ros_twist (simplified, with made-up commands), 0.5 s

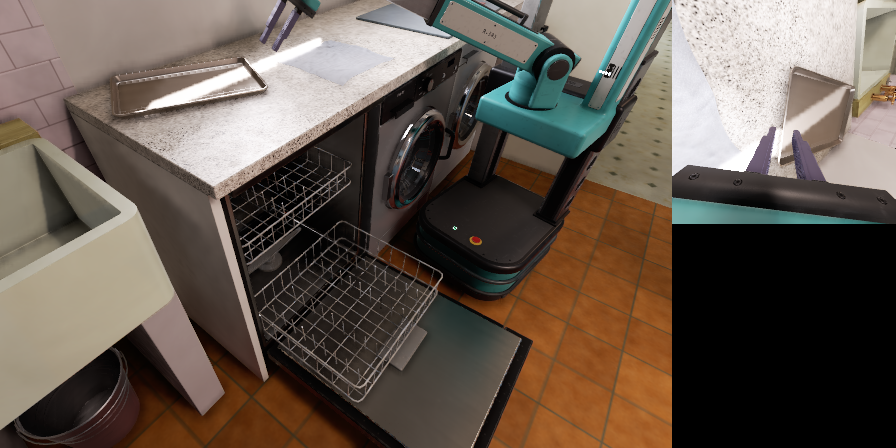R 700 -521 987, 59 -18 -78, 75 -23 62, 30. Camera 1312 440 1333, -49 -54 -69, -74 67 0

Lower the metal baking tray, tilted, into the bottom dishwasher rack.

twist: {linear: {x: 0.029, y: -0.008, z: -0.033}, angular: {x: 0.00, y: 0.00, z: 0.00}}
gripper: {position: 0.030}
